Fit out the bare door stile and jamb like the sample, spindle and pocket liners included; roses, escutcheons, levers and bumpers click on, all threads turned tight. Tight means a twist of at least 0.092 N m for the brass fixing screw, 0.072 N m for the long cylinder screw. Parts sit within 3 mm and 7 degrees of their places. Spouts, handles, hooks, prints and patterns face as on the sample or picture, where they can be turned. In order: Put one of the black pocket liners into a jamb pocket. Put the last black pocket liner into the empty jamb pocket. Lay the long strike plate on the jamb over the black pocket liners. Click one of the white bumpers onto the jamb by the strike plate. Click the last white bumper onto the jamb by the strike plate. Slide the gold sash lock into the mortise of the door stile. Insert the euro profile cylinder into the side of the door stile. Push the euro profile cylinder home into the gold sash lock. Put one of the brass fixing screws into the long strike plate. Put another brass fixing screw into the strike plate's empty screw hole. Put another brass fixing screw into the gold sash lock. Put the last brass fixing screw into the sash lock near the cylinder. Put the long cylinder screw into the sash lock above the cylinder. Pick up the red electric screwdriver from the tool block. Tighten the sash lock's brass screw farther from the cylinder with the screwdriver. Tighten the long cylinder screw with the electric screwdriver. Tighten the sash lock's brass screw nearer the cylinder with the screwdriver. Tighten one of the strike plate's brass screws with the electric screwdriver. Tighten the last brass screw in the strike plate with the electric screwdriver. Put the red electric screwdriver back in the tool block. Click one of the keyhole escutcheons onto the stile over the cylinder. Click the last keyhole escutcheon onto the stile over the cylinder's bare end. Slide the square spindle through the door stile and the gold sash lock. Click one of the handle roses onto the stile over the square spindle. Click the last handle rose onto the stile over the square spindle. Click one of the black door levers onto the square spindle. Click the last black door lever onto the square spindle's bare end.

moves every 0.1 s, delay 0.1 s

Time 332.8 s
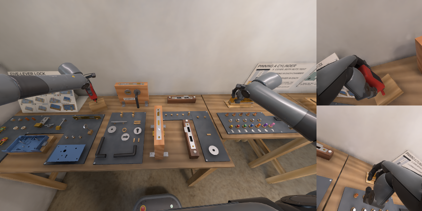C545 R624611375500600499532500595008t518529608i525563609m506544575r487540566e626567262 L386611396499600500547500412041t517483624i526425625m506426625r486457556e396535288

Lt500509500i501490500m500490500r500503506
Lt500507500i501493500m500493500r500502507
Lt500502500i500499500m500498500r500501506
Lr500500505
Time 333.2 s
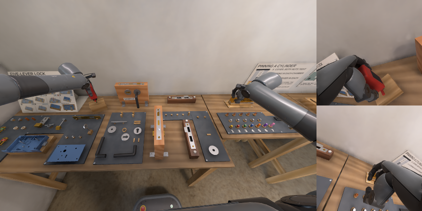C545 R624611375500600499532500595008t518529608i525563609m506544575r487540566e626567262 L386611396500600500547500412058t517490623i527416625m506417625r487460562e396535287

Lt500499500
L500496499
L500490499
L500482500
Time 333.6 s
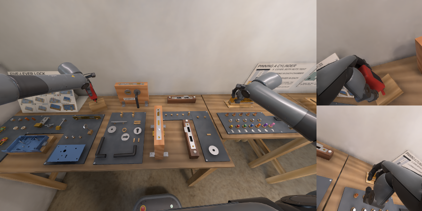C545 R624611375500600499532500595008t518529608i525563609m506544575r487540566e626567262 L386610396499600500547500412056t517490623i527417625m506417625r487460566e396535287

L500476500
L500471500
L500470500
L500475499
